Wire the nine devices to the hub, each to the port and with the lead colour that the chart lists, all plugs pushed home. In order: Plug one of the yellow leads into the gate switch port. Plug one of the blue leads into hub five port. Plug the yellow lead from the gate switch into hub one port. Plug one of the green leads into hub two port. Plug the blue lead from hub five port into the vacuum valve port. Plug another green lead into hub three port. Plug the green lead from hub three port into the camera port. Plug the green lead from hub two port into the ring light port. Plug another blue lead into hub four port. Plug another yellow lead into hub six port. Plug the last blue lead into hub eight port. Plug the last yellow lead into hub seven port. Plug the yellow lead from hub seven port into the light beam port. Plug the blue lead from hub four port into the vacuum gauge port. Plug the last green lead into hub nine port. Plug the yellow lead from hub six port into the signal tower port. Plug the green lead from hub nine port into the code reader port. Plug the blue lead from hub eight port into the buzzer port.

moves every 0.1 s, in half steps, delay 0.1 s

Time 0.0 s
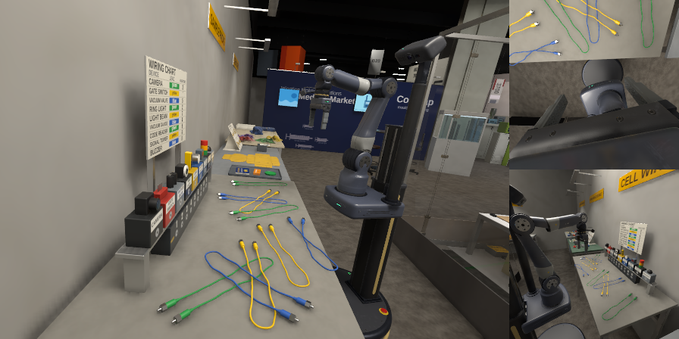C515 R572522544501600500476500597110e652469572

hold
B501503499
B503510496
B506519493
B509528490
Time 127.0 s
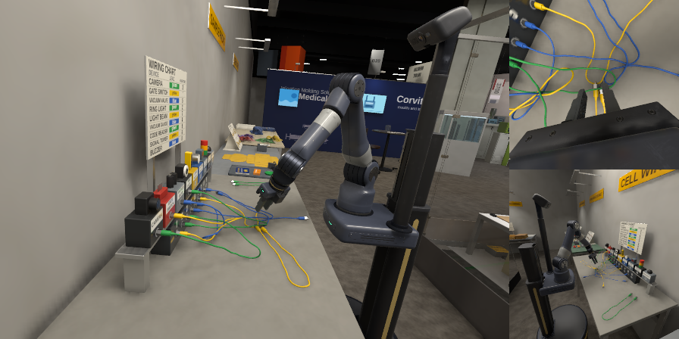C515 R515598468470586540580500560030e577481479

R508546497498516500500
R499528506
R500508504
hold
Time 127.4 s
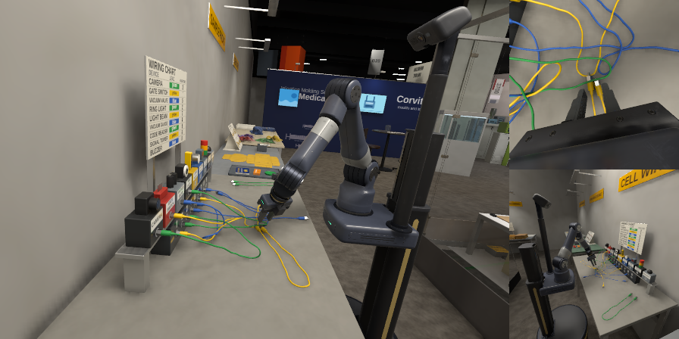C515 R517606466474587543586500551030e572486473

hold
R513508490500498500491
R526518481
R526524481500498500500
R517526488500498498500
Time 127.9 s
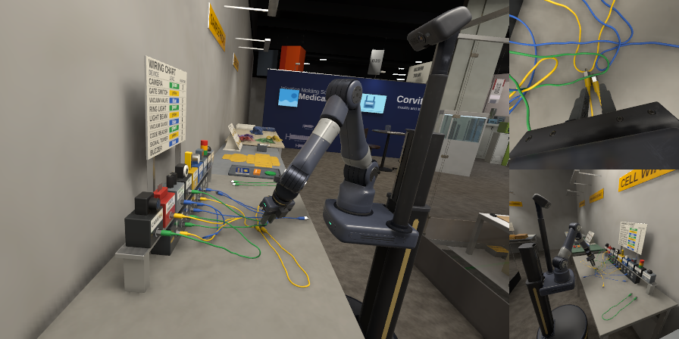C515 R520608464474587543586500552021e573487471

R509526495
R504526500
R502520502
R500514502
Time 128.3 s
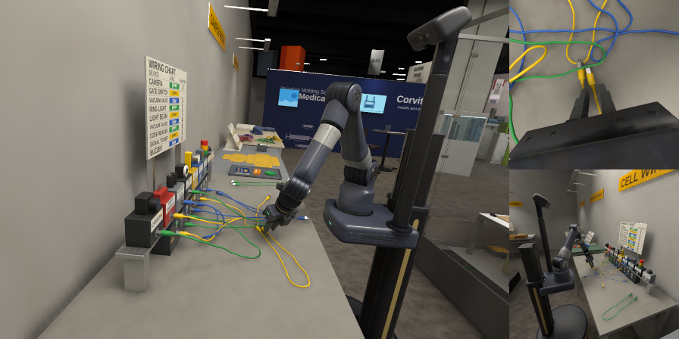C515 R522614462474587543585500552021e571490467

R500510502
R500508502
R497504508
R494502515
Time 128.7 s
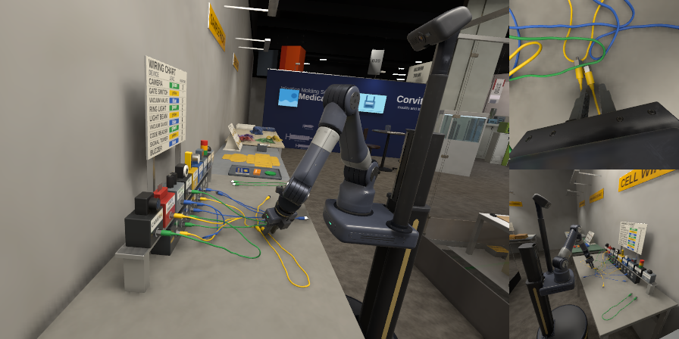C515 R522617462474587543585500552021e570492466

R494500517
R492498517
R492498515
R494498515
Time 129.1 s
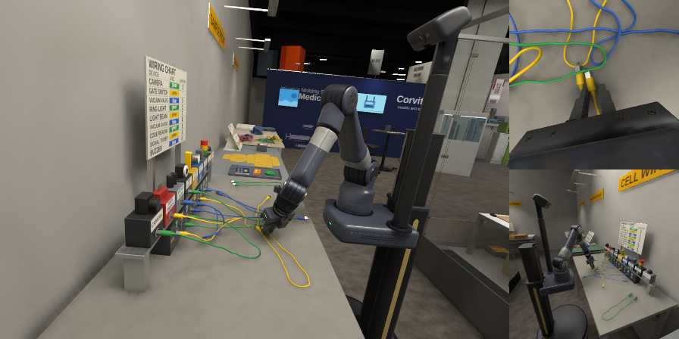C515 R520617465474587543585500552021e568492468

hold
R499498504
R500500502500500502479
hold
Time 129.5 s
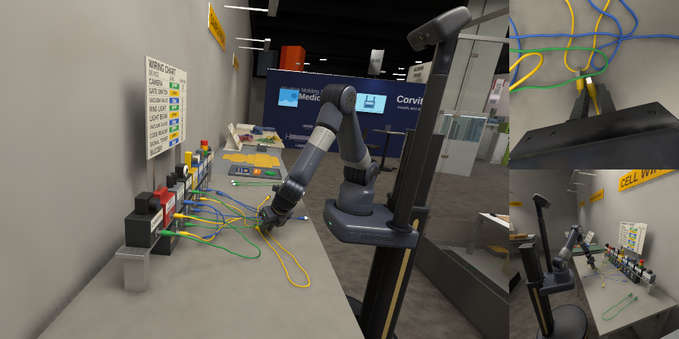C515 R519617467474587542585500552021e568492469

hold
hold
hold
hold
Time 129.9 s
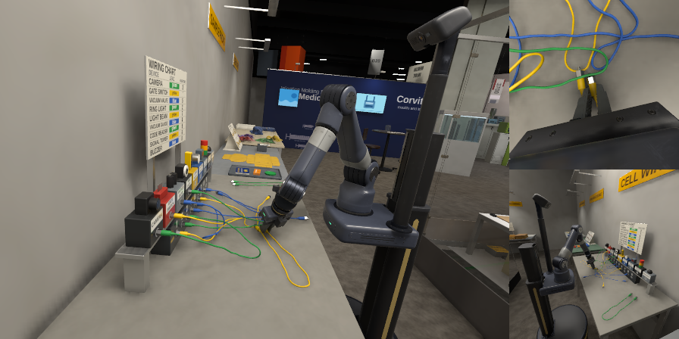C515 R519617467473586543585500552012e568492469

hold
hold
R500498502
hold
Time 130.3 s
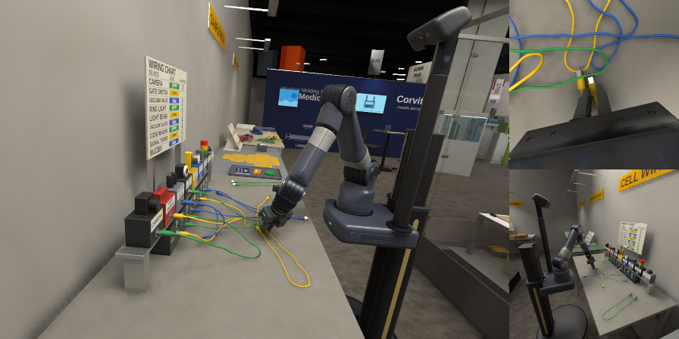C515 R519617467474586543585500552012e568492469

R509490489
R519478473
R512452482500494500500
R497424510500488500500
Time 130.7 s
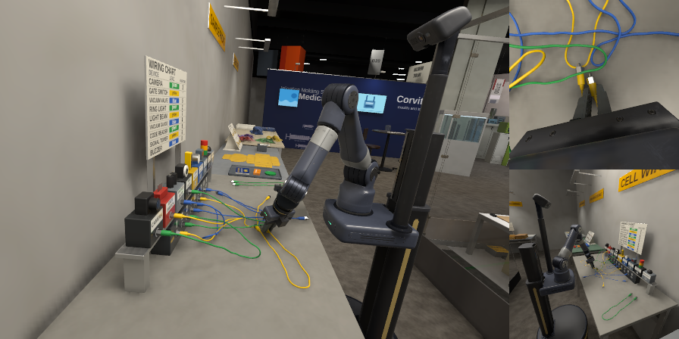C515 R521615464473586543585500552012e570491468

R477412545500478500500
R461416571500466500500
R446436587500458500500
R435456593500456500500
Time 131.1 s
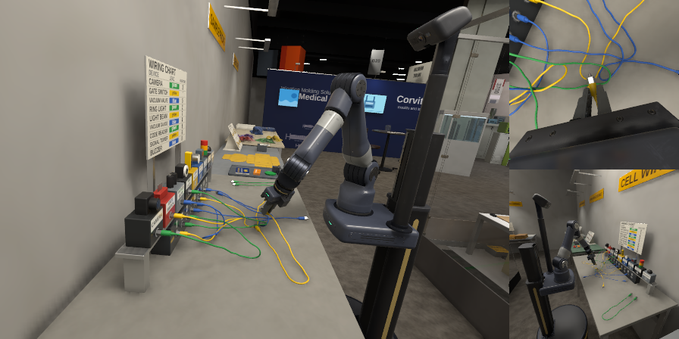C515 R516598471467587537575500566012e579480481

R425480592500456500500
R419500593500456500500
R418516587502460498500
R416524585502462498500
